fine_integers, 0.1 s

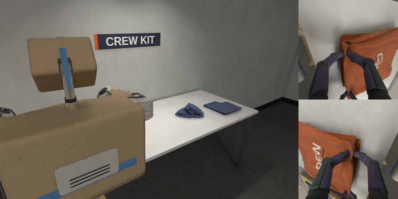R 348 -94 869, 40 1 -92, -92 -2 -40, 2, tips 0 -2 144, 0 17 145. L 344 106 869, 41 1 -91, 91 2 41, 2, tips 0 2 145, 0 -17 145. Base. Camera -599 102 1633, 77 -52 -37, -56 -83 1
34827,-9404,86902,-20109,19740,-4146,172,0,-165,14397,0,1667,14512,34385,10621,86905,19744,20092,4259,238,0,181,14461,0,-1717,14515,0,0,0

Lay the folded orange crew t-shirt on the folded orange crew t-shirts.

34277,-9405,86769,-20092,19705,-4246,2084,0,-2165,14597,0,2167,14612,33917,10578,86769,19742,20105,4249,2049,0,2181,14561,0,-2117,14615,-2,4,0
